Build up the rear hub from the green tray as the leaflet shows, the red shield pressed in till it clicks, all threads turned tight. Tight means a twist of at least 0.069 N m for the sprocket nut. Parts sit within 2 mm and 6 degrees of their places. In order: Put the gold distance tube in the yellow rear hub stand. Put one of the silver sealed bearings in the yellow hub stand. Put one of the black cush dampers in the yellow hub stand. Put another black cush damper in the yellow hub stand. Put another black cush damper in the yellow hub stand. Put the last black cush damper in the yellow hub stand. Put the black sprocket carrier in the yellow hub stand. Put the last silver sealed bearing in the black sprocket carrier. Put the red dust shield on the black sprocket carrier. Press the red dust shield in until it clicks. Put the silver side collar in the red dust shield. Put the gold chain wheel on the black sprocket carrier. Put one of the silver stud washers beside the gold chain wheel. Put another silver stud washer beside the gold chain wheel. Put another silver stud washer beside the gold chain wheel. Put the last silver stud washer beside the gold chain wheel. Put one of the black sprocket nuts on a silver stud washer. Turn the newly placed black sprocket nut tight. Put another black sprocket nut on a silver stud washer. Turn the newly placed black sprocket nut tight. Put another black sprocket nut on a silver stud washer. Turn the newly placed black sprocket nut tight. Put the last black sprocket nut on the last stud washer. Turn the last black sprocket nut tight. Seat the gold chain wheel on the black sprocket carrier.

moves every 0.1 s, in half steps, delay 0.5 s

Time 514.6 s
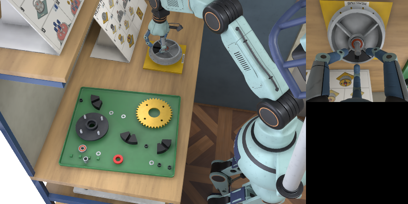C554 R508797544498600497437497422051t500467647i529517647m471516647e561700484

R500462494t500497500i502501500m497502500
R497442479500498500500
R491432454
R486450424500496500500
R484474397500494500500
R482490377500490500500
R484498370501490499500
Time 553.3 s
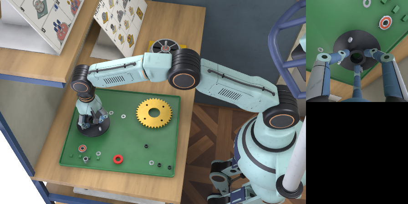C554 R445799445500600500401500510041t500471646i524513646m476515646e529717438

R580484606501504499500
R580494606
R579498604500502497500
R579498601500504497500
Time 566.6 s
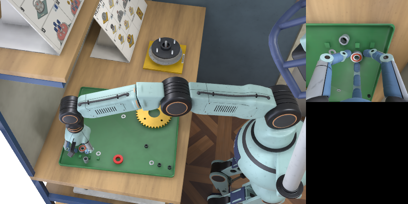C554 R436811418499600500419500559034t500475647i522513646m478513646e522736425

Rt500509496i492495496m511494495
Rt500507497i494496497m509495496
Rt500506498
Rm507495497
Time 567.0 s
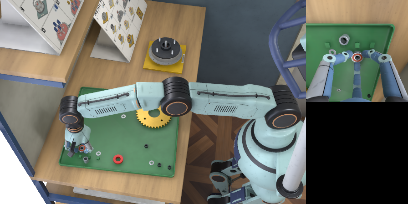C554 R436811418499600500419500559028t500479647i519512647m480512647e522736425

hold
hold
R509484510
R520462525500502500500
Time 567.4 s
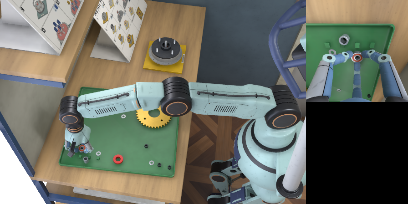C554 R436811418499600500419500559026t500480646i518511646m481512646e522736425

R534428550500504500500
R548406572500506500500
R564398593500506500500i493496497m508495497
R577404608499508499500t500507497i492495496m509494496
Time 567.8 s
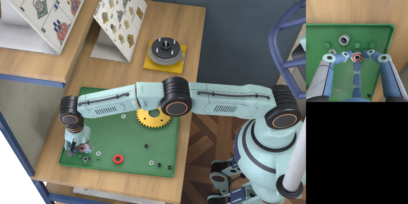C554 R436811418499600500419500559027t500480646i518511646m481511646e522736425

R577436611500510497500t500508497i491495496m510494496
R575466612501512499500t500509496i490494495m511493495
R577486614501514499500
R578496612500516497500
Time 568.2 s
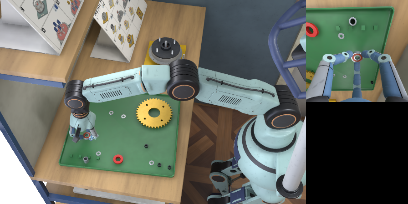C554 R442798428499600500421499561026t500480646i518511646m481511646e528717431

R575502612499518499500
R575502612500520500500
R575500609501520499500t500507497i492495496m510494495
R577500611501520499500t500508497i491494496m511493495
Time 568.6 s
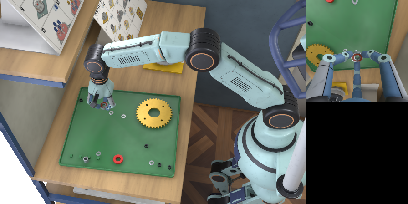C554 R458783453499600500425499566026t500480646i518511646m481511646e542696442

R575500612501518499500
R577500614501516499500
R575500612501514499500
R575500612500514500500t500507497i492496497m509494496
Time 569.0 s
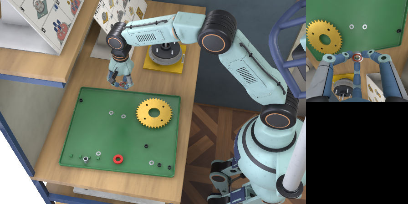C554 R475783478499600499435500576026t500480646i518511646m481511646e552688451

R575500612500512500500t500508497i491495496
R574500611501510499500t500507497i492496496
R568500598501508499500t500508497i491495496
R555502580t500509497i490495496m510493495
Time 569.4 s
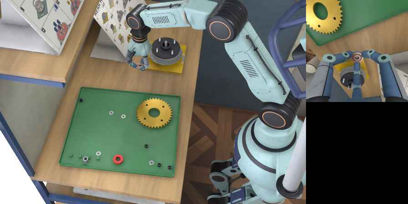C554 R492783504499600499446500584026t500480646i518510646m481511646e559686461

R539500556501504499500t500507497i492496497m509494496
R522500534t500506498i494496498m507495497
R509500516
hold
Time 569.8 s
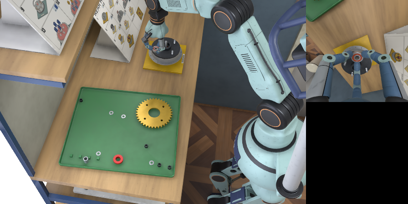C554 R508783529499600499454500589026t500480646i518511646m481511646e565687471

R499508499i493496497
R499514499
R500510500
hold
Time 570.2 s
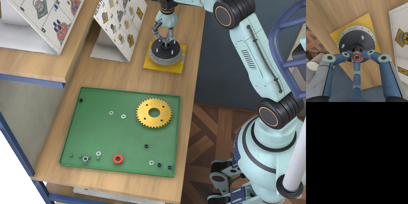C554 R517783543499600499457500590026t500480646i518511646m481511646e567690478

hold
hold
hold
hold
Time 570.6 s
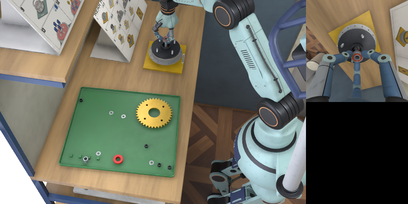C554 R517784543499600500457500590026t500480647i518511646m481511646e567690479

hold
Rt500505498i495497497m506496497
Rt500504498i496497498m505497498
R501498499501500501500i497498498m504497498
Rt500503499i497498499m504498498
R501504499
R500512500
R499520501
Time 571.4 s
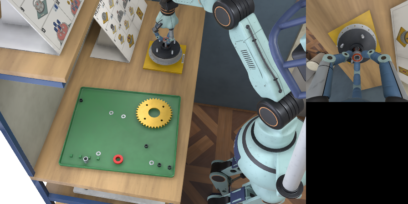C554 R517785543499600500457500590027t500479647i518511646m481511646e567690479

R500524500
R500522500
R500514500
R500506500
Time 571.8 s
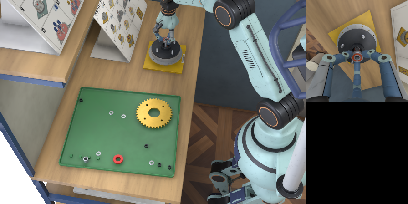C554 R517785543499600500457499590027t500479647i519511646m481512646e567690478

hold
hold
hold
Rm503497499
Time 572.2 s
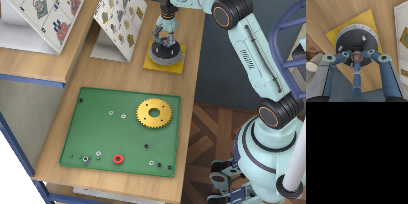C554 R517790543499600500457499590027t500479647i519511646m481512646e566691480

hold
hold
hold
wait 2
R501502499
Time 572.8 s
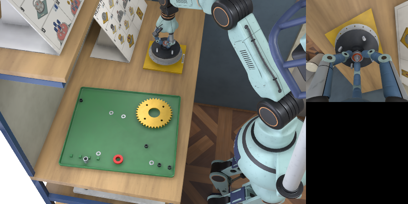C554 R517790543499600500457499590027t500479647i519511646m481512646e566692480

R501504499
R500504500
R500504500
hold
R500502500
hold
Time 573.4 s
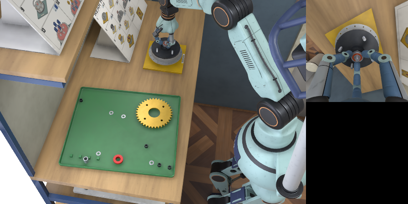C554 R517791543499600500457499590027t500479647i519511646m481511646e566692480

hold
Rt500502499i498499499m502498499
Rt500499500i499500500m500499500
Rt500498500i502501500m498501500
Rt500496500i504502500m496502500
Rt500496500i504502500m495503500
hold
Ri503502500
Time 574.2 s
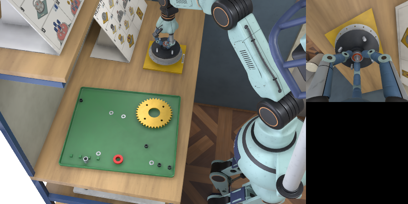C554 R517791543499600501457499590028t500479647i519511646m481511646e566692480

Ri501501500m497502501
Rt500499500m500500501
hold
hold
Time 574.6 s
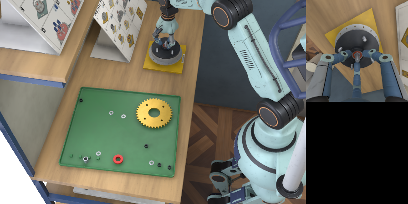C554 R517791543499600501457499590033t500475647i522512646m479512646e566692480

hold
R500482500
R499464496t500495499i504502500m496502499
R494454481
R485456462499500499500t500495500m496502500
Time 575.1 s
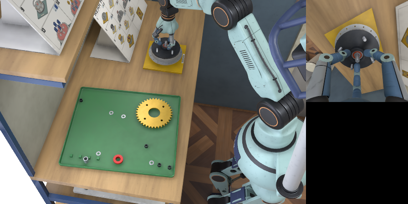C554 R517791543499600500457499590039t500473647i524514646m476514647e566692480

R476472436i502501500
R469490413
R461498393
R458500383
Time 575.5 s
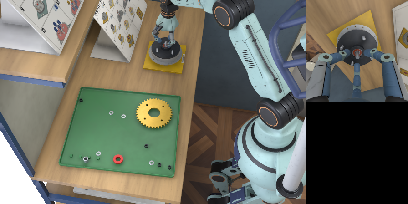C554 R517786542498600501457499590042t500471647i525514646m475515647e567690479

R456500381
R456500378
R455500377
R456500378
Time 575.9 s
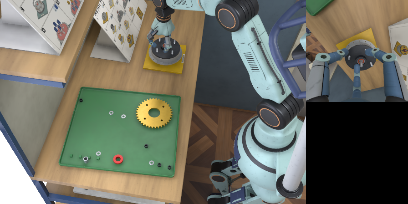C554 R511781526499600500457499590048t500467647i528516646m472516647e567685470

R455500380
R455498380
R456500378
R456500381
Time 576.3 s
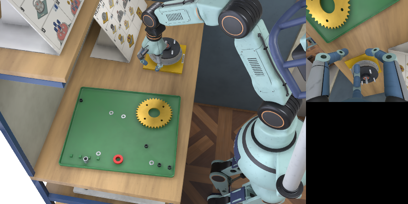C554 R502781499499600500457499590049t500467647i528516646m472516647e567679457

R455500380
R454500378499500499500
R455500377
R454500378
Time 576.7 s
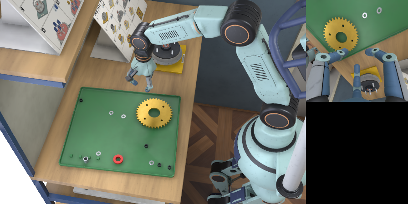C554 R493781472499600500457499590049t500467647i528516646m472516647e566677447

R456500381
R457500385
R462506397
R470514417
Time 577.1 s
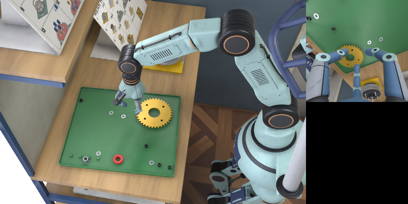C554 R484781445500600500457500590049t500467647i528516646m472516647e562678438

R478532442
R486552467
R494568487
R497574497
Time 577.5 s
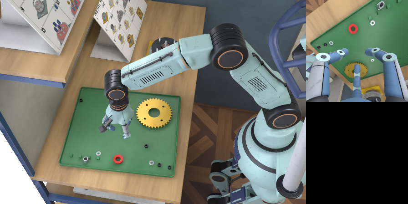C554 R475781418500600500457500590049t500467647i528516646m472516647e555683429

R500558500
R500534500
R500514500
R501504501
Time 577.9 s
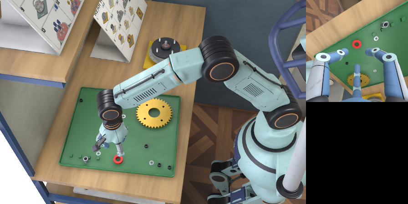C554 R471790407500600500457500590049t500467647i528516646m472516647e548689423

hold
hold
hold
hold
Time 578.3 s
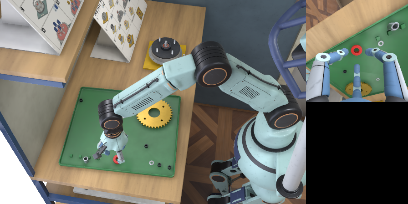C554 R471801407500600500457500590049t500467647i528516646m472516647e544693422

hold
R500506500
R501512499
R501522499
R503532500
R503536500
R500532500
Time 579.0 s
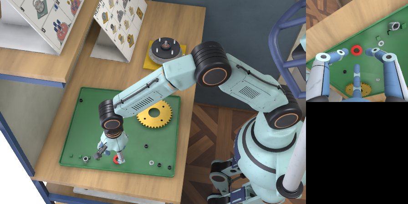C554 R471801407500600499457500590049t500467647i528516646m472516647e544694422

R500524500
R500516500
hold
R500502500
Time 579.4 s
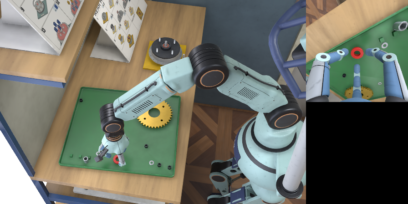C554 R471807407500600500457500590049t500467647i528516646m472516647e543695422

Rt500506500i496498500m505497500
hold
Rt500506500i496498500m505497500
Rt500506500i496498500m505497500
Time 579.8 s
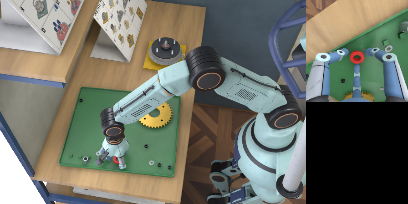C554 R471811407500600500457500590049t500467647i528516646m472516647e541698422

Rt500506500i496498500m505497500
Rt500506500i496498500m505497500
Rt500502499i499499500m502499499
Rt500504498i495497498m506496497
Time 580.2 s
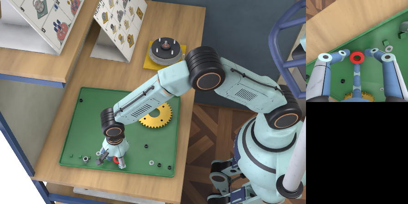C554 R471811407500600499457500590040t500472647i525514646m476514647e541698422

Rt500508496i491494496m510494495
Rt500510496i489493495m512492494
hold
hold
R505482512m511493495
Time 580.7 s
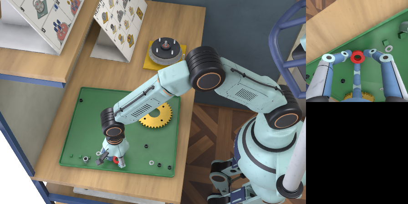C554 R471811407500600500457500590034t500477648i522513647m478513648e541698422

R510460529501502499500
R519430555500504500500
R528408577500506500500
R536396601500508500500
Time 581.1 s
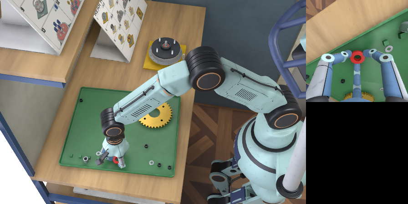C554 R471811407500600500457500590032t500477647i522513646m480512646e541698422

R542408617501510499500
R546436625501512499500
R545468623500514500500
R545486626501516499500
